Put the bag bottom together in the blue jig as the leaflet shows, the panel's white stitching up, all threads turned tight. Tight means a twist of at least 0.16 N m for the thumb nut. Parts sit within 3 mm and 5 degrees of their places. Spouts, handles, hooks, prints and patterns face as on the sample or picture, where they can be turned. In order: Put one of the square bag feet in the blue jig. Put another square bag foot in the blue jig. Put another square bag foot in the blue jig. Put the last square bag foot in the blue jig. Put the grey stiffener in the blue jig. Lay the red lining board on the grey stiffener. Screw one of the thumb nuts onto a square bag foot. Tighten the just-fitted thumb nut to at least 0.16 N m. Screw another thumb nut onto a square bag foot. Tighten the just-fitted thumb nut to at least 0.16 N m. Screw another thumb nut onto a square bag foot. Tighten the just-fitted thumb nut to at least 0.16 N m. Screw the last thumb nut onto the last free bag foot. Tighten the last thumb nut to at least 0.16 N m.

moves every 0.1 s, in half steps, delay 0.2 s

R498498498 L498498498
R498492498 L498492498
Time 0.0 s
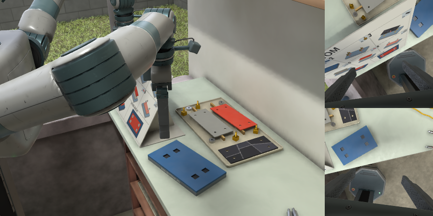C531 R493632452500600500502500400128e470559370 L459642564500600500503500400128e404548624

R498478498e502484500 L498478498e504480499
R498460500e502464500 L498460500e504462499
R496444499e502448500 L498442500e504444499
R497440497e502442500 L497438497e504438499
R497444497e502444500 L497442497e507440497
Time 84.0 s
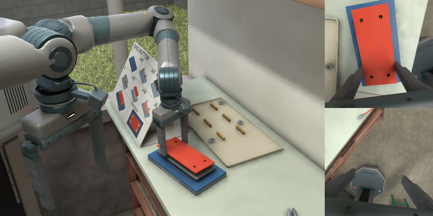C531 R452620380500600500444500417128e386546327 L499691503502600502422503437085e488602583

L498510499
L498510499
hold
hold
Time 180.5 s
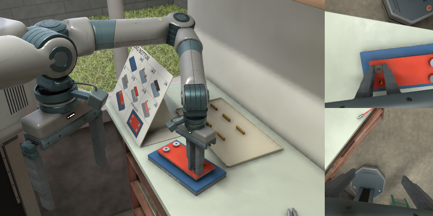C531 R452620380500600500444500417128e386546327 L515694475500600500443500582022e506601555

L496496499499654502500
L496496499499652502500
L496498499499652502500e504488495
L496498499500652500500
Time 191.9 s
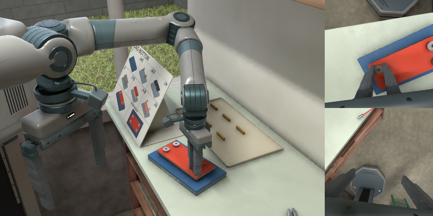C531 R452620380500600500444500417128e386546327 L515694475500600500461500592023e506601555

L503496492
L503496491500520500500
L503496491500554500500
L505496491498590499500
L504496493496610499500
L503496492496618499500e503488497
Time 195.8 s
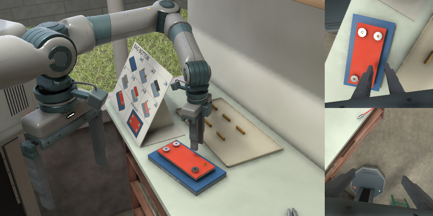C531 R452619380500600500444500417128e385547327 L519685500500600499543501590032e494595576

L507498650503384499500
L503496651503384499500
L500496652502386501500
L497498651502388501500
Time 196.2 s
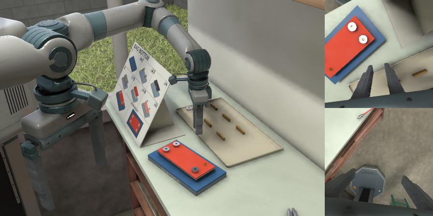C531 R452620380500600500444500417128e385546327 L521685524500600500481500598032e480594592

L492498651500390500500
L488498650500392500500e404500555
L484496651501392498500e406504549
L482496650503394499500e410506544
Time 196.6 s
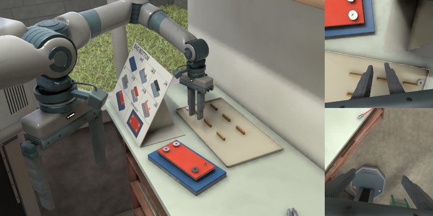C531 R452620380500600500444500417128e385546327 L521686548499600499428500569032e464594604

L480502649502394501500e418502536
L479512647502392501500e427500529
L481528633502390501500e442504521
L484546606502390501500e462506513
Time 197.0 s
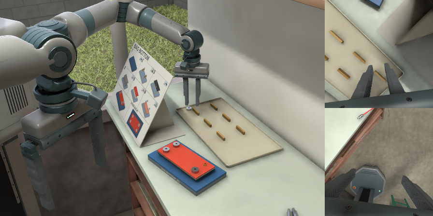C531 R452620380500600500444500417128e385546327 L518686572500600500401500517032e449594612

L488556574502404501500
L492552542501426498500
L496536520503454499500
L496518507501476498500
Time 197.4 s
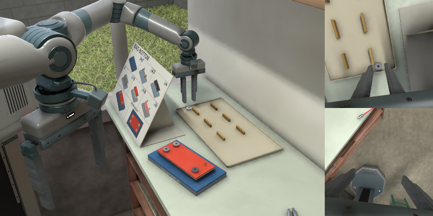C531 R452619380500600500444500417128e385546326 L516693588499600500408499460032e441595614

hold
hold
hold
L498498499
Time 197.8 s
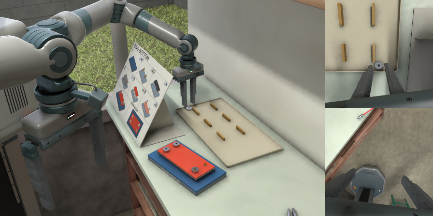C531 R452620380500600500444500417128e386546326 L516697590500600500415500447032e441595614

hold
hold
L499498497
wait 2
L498498499
hold
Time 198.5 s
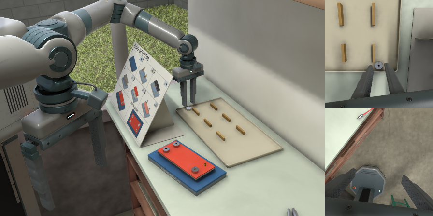C531 R452620380500600500444500417128e386546326 L516697590500600500415500447032e442595614

hold
L497502501500508500500
L497508503502514501500
L496518505502516501500
L497526503500512500500
L497528503
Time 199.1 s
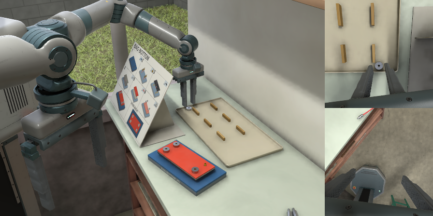C531 R452620380500600500444500417128e386546326 L516697590500600500414500450032e442595614

L497526501
L496516499
hold
hold
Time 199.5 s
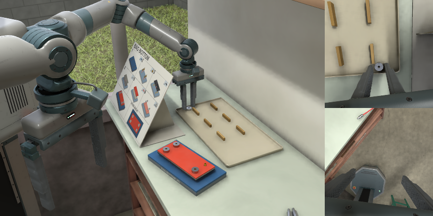C531 R452620380500600500444500417128e386546326 L516702591500600500411500454032e444595614

L498498499
hold
hold
L498498499500500500468
hold
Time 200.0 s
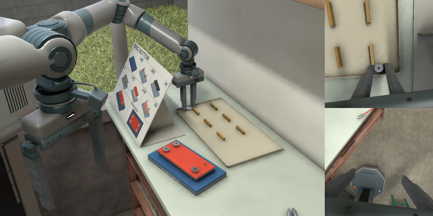C531 R452620380500600500444500417128e385546326 L516703591500600500411500454032e444595613

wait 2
L498492499
L498480499
L496462499500494500500e488502504
L497442497500480500500e479502508
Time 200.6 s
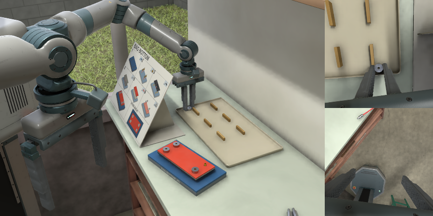C531 R452620380500600500444500417128e386546326 L516703591500600500411500454022e445595613

L498422480500458500500e481504506
L501406460500432500500
L502404429500416500500
L505416403502410501500
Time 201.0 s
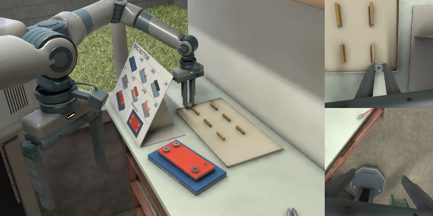C531 R452620380500600500444500417128e385546327 L516696590500600500415500447022e441595614

L508434380502410501500
L509450366500412500500e565502475
L509460360500414500500e575502470
L508466355498414499500e582504464
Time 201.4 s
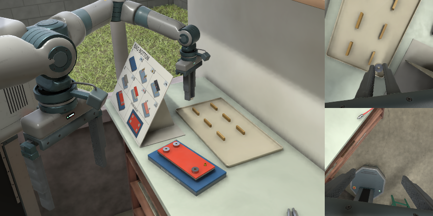C531 R452620380500600500444500417128e386546326 L517682577500600501448501414022e443594614

L508472355498414499500
L506480355498414499500
L507488353498414499500
L507496353498414499500
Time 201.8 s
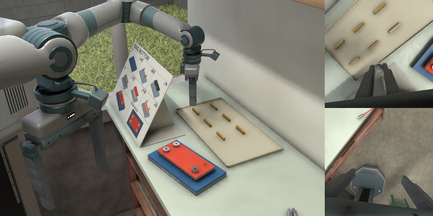C531 R452620380500600500444500417128e385546327 L519677555500600501493501400022e455594609

L509502353498412499500
L509508353498412499500
L508516355498412499500
Re506502502 L508522355500414500500e605498398
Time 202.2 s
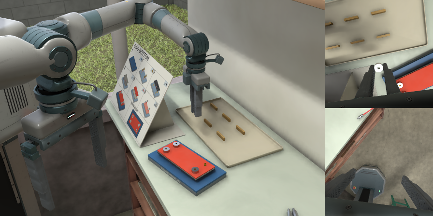C531 R452620380500600500444500417128e385546327 L521676532500600501539501408022e471593599

L507528357500418500500e602500390
L507530357498424499500e595504384
L507534365498428499500e583510389
L505538377498428499500e571516395
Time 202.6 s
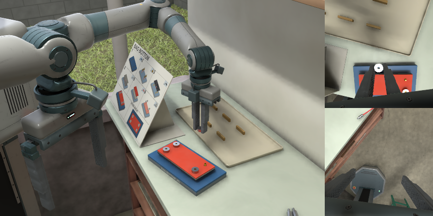C531 R452620380500600500444500417128e386546327 L522679509500600501576501435022e488593584

L504538404499434497500e555516411
L502532437501442498500
L499524466501458498500
hold
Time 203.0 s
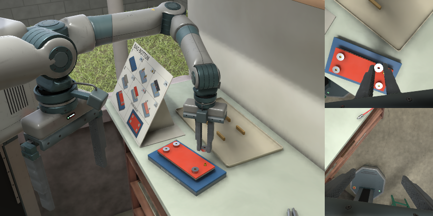C531 R452620380500600500444500417128e386546327 L524685489499600501595501470022e500595567

L497504495498490499500
hold
hold
hold
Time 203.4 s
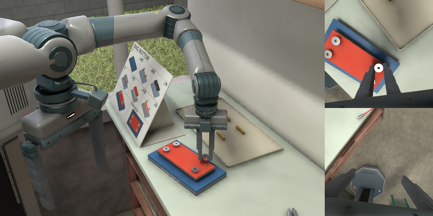C531 R452620380500600500444500417128e385546327 L524689484500600501599500487022e503597562

L496498492500498500500
L497500484500496500500
L496504480500494500500
L496506482
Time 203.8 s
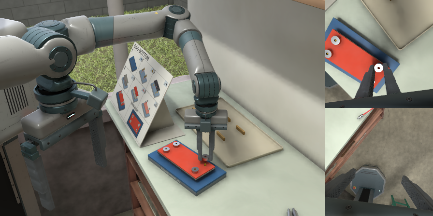C531 R452620380500600500444500417128e385546327 L524689484500600500599500488022e503597563

L496510488
L496512492
L497512497
L498510499
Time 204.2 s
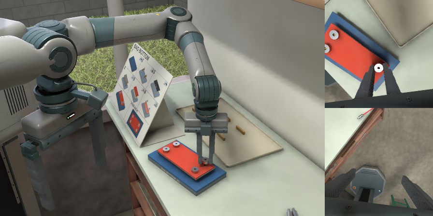C531 R452620380500600500444500417128e385546327 L524691481500600500600500490022e504597560

hold
hold
hold
hold
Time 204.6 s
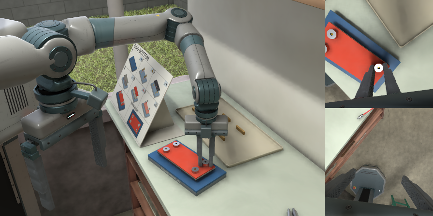C531 R452620380500600500444500417128e385546327 L524692481500600500600500490022e504598560

hold
hold
L496498501
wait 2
L494496500500546500500
L493498502500592500500e502496494
L493498502500632500500
L493498502500646500500
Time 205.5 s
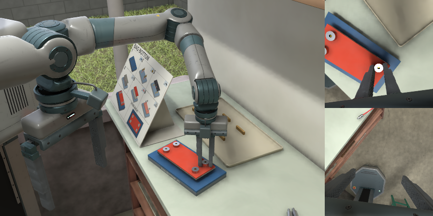C531 R452620380500600500444500417128e385546327 L524693481500600500598500480022e504598560

L492498504500650500500e504490495
L494498504500652500500
L494498504502652501500
L496498505502652501500
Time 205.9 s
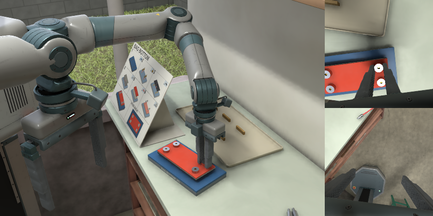C531 R452620380500600500444500417128e386546326 L523693482500600500556499417022e504597560

L496498505502652501500e504492495
Re504500499 L496496505500652500500
L499496504500652500500
L499496504502654501500
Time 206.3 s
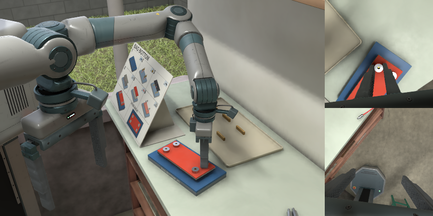C531 R452620380500600500444500417128e385547327 L523693482500600500476500403022e504596560

L499498502502654501500
L499498502500654500500
L499498502500652500500
L500498500500652500500e505494491
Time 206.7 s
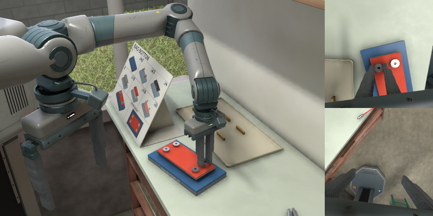C531 R452620380500600500444500417128e385546327 L523693483500600500412500452022e504595560

L500498500500652500500
L501498498500654500500
L501498498500654500500
L499498497500654500500e506492487
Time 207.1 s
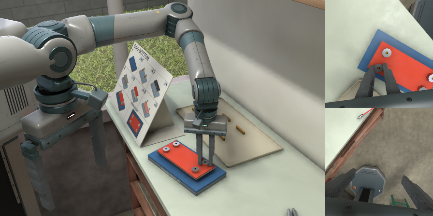C531 R452620380500600500444500417128e385546327 L524693483500600500405500533022e504594560

L499498497500652500500
L497498497500652500500
L497498497500652500500
L497498497500652500500e506496487
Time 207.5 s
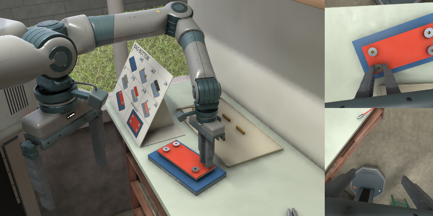C531 R452619380500600500444500417128e385546327 L525693482500600500461500592022e505593559

L495498496502654501500
L495498496502654501500
L492498497502654501500
L492498497499646502500e505494491
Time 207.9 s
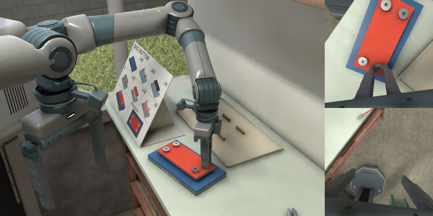C531 R452620380500600500444500417128e385546327 L525693482500600500542500591022e505592558

L494496498499606502500
hold
L496496501502524501500
hold
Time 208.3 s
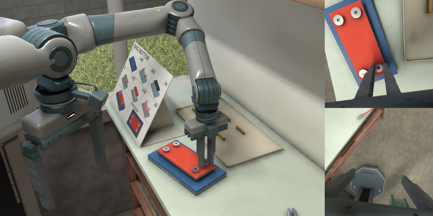C531 R452620380500600500444500417128e386546327 L524693481500600500591500540022e505592558

hold
hold
L496498501500456500510
L496498501500412500507
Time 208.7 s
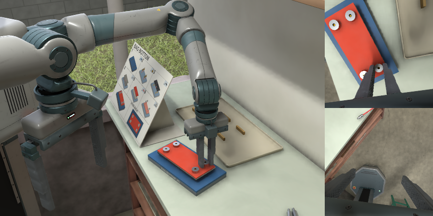C531 R452620380500600500444500417128e386546327 L524693481500600500594500535022e505591557

L496496501500374500500e503504499
L498496499500360500500
L497496501500356500500
L497496501500356500500
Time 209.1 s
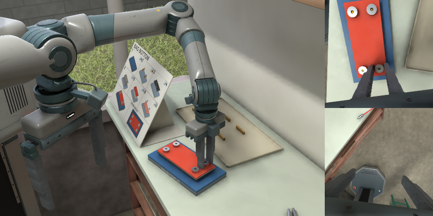C531 R452620380500600500444500417128e386546327 L524693482500600500569500572029e505592558

L497496503500354500500e501506498
L497496501500354500500
L497496501500354500500
L497498501502354501500e504502495
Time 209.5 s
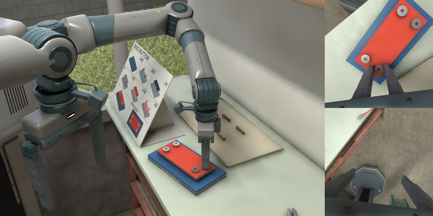C531 R452620380500600500444500417128e386546327 L524693482500600500497500600029e505593559

L497498501502356501500
L498498499502356501500
L498496499501354498500
L498496499501354498500e501506496
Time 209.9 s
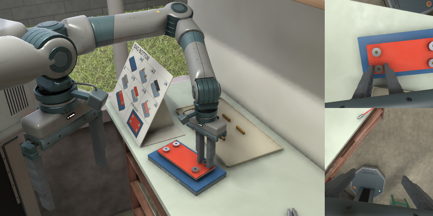C531 R452620380500600500444500417128e385547327 L524693482500600500427500568029e505593559

L497498501500354500500
L498498499500354500500
L498500499500354500500e501508496
L498498499500354500500
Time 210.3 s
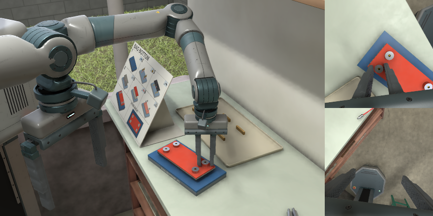C531 R452619380500600500444500417128e385546327 L524692482500600500400500496029e504594559

L498496499500356500500e501504496
L496498501500356500500
L496498501500354500500
L496498499500354500500e501506496
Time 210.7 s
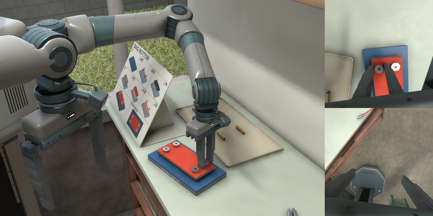C531 R452620380500600500444500417128e386546327 L524692482500600500433500426029e504596559

L498498499500354500500
L498496499500354500500
L498496499500354500500e501506496
L497496501500354500500
